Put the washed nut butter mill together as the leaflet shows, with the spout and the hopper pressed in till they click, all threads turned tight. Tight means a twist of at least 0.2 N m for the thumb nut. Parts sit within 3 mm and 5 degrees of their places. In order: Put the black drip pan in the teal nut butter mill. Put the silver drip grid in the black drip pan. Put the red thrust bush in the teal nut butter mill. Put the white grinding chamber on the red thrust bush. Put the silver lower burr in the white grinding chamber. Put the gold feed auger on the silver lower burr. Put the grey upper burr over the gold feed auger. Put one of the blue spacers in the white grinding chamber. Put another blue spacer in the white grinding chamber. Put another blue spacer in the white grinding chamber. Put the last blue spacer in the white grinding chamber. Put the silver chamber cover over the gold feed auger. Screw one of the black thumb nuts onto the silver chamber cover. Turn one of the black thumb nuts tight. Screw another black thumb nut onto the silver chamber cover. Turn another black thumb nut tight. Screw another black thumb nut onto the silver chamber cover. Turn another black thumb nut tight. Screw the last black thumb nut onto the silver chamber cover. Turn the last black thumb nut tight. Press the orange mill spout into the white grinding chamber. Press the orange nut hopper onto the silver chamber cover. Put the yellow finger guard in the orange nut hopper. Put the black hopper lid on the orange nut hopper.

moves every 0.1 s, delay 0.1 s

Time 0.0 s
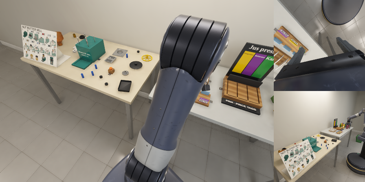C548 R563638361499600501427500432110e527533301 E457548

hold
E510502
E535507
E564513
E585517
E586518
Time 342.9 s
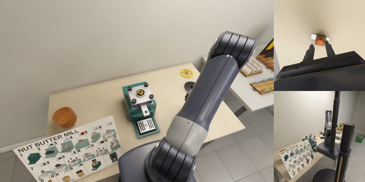C553 R590695361499600500426500568037e569561328 E483553

hold
hold
hold
R499500500
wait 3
R501510501
R502520503
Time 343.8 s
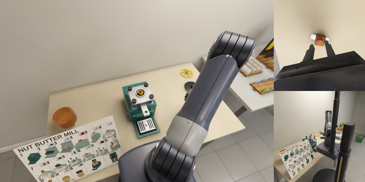C553 R589695361500600500426500568037e569561328 E483553

R501520502
R500513501
R500507500
R500503499
R500501499
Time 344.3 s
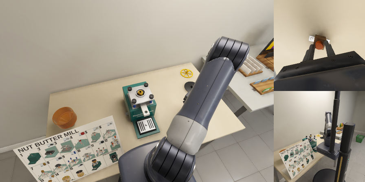C553 R590703362500600500426500568037e572568332 E483553

hold
hold
R500499500500500499480
hold
hold
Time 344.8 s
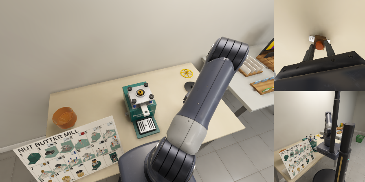C553 R590704362500600500426500568037e572568332 E483553

hold
hold
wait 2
R499499499501500500490
hold
hold
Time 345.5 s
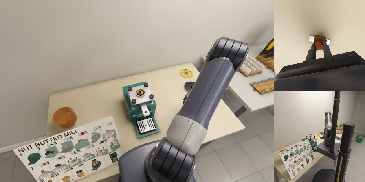C553 R590704362500600501426500568024e571568332 E483553

hold
hold
R500500500
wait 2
R500488499
R499476499
R497468498
R492464497
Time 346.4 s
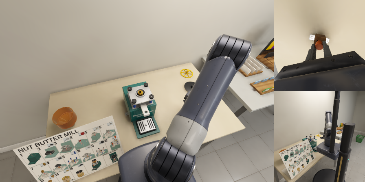C553 R590699362500600501426500568024e570564330 E483553

R479464493
R465465489
R457469486
R454471485
R453475486500500501500
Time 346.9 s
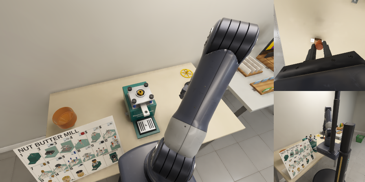C553 R576680357501600501426500568024e557548320 E483553

R452476486
R453477485
R452477485
R452478485
R451478485
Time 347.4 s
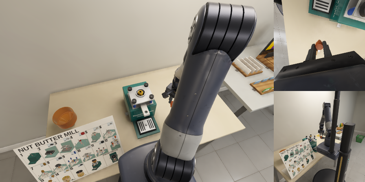C553 R551667349500600501426500568024e540535307 E483553

R452479485
R451481485
R450486485500499501500
R452492486
R467505490
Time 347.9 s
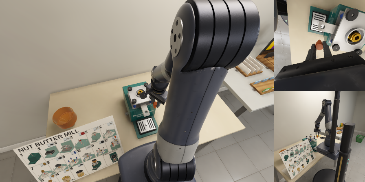C553 R524657341500600501426499567024e528529292 E483553

R482515496
R494513499
R499505500500500501500
hold
hold
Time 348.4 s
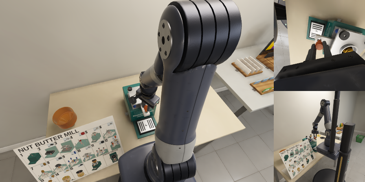C553 R514660338499600501426499567024e524530294 E483553

hold
hold
R501500500
hold
R501500500
R501500500
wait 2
R501504501
R502509501
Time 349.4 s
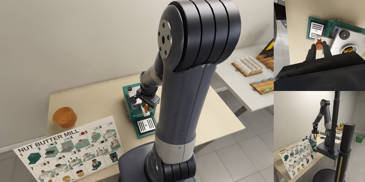C553 R515661338499600501426499567024e524530295 E483553

R501510501500500499500
R501509500
R500510499
R500512499
R500513500
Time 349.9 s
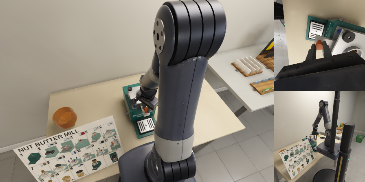C553 R515667338500600501426500567024e523532301 E483553

R500513500
R501513500
R501511500
R500510500
hold
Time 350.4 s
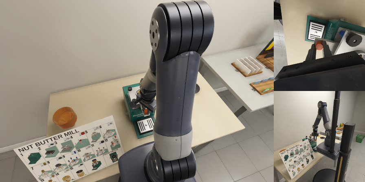C553 R515671339500600501426499567024e522535307 E483553

hold
R500507500
R500504500
R500501500
R500499500
hold
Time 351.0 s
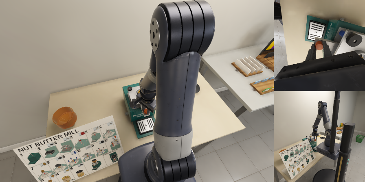C553 R515671338500600501426500567024e522534306 E483553

hold
R500498500
hold
hold
R500500500
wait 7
R500500500500500500512
hold
hold
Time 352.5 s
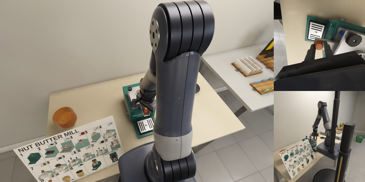C553 R515671339500600501426500567034e522534306 E483553

hold
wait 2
R501488500
R500475500
R497463500
R492457500500498500500
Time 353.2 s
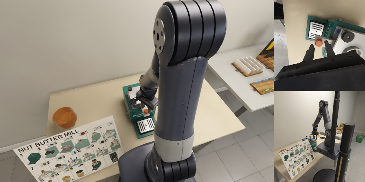C553 R514664339500600501426500567036e523532300 E483553

R479461500500495500500
R465470500500492500540
R455485501499489500540
R450499501499488500540
R447507501500487500500
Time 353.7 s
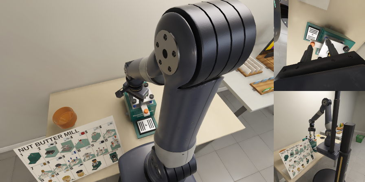C553 R497648339500600501417500556053e523528286 E483553

R447509501500487501500
R448509501500488501500
R448509501500488501500
R448510500500487501500
R448510500500487501500
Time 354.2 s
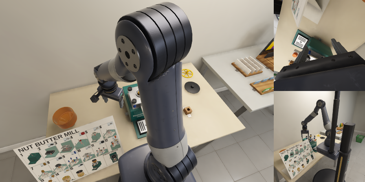C553 R469653339500600501406500535079e509532294 E483553

R448510501500488500500
R448509501500488500500
R449509501499487501500
R449509501499487501500
R449510501500488501500
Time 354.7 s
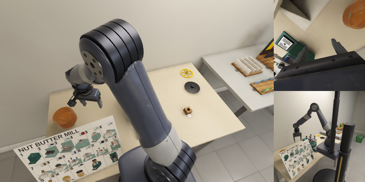C553 R440658339500600500401500511079e491541300 E483553

R449510500500488501500
R450510500500488501500
R451511501500488500500
R451512501500488500500
R450514501500488501500
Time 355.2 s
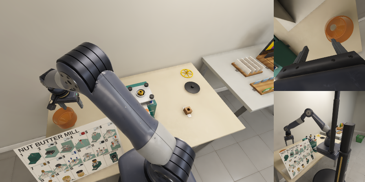C553 R412664339501600500401501488079e473555303 E483553

R452517500500488501500
R456520500500489501500
R471522500501493501500
R487521500
R497512500500499501500
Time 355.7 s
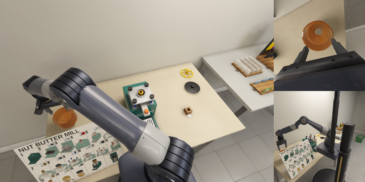C553 R391675339501600500404501471079e458576305 E483553

hold
R501499500
hold
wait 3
R502498499
hold
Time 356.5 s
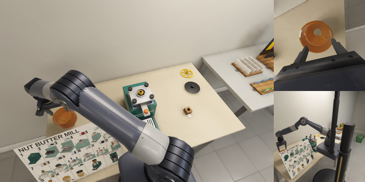C553 R390677339500600500405500470079e457579306 E483553

hold
R501499500
hold
R504502497
R508508493
R509515492
R505522495
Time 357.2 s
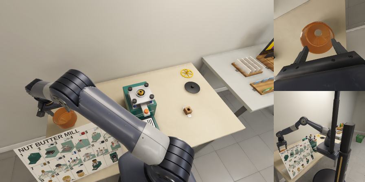C553 R391678338500600500405500470079e457578305 E483553

R502522499
R501516500
R501509500
R501503500
R501501499500500501516
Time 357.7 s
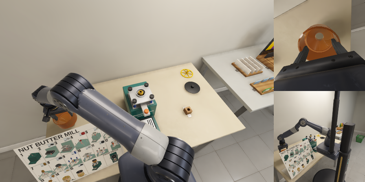C553 R392688337500600500405500470079e456582306 E483553

hold
R501499500500500500500
hold
hold
hold
